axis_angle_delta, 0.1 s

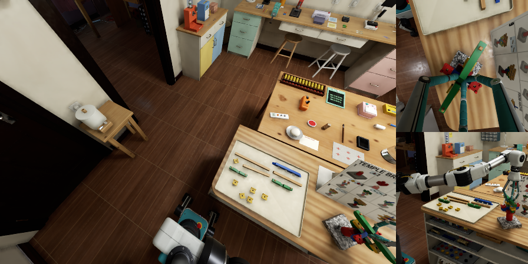R 513 -727 173, -7 7 -100, 73 -67 -10, 11, tips 0 -16 200, 6 8 197, -6 8 197. Base. Camera 220 21 931, 41 25 -88, 50 -87 -1

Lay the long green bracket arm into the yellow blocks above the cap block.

position: -0.5 -0.9 -0.5; rotation: -0.92 0.35 -0.20 0.4; gripper: 0.0; thumb: 0.0 1.2 -0.4; index: -0.5 -0.7 -0.3; middle: 0.4 -0.8 -0.3
base: 0.0 0.0 0.0
